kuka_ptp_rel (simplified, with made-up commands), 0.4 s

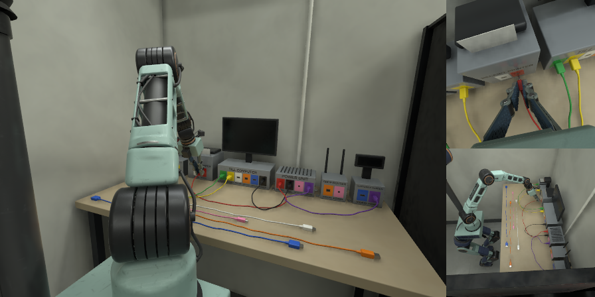R joints -35 38 -10 83 -15 33 40, 666 266 58, 50 -1 -87, -1 -100 1, 11. Torso joints 264. Base. Camera -218 -215 363, 91 37 -19, 38 -92 2

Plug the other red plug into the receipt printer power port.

PTP_REL {A1 1.98, A2 1.89, A3 1.10, A4 -3.33, A5 0.88, A6 0.54, A7 -2.03}
GRIP(0.0)
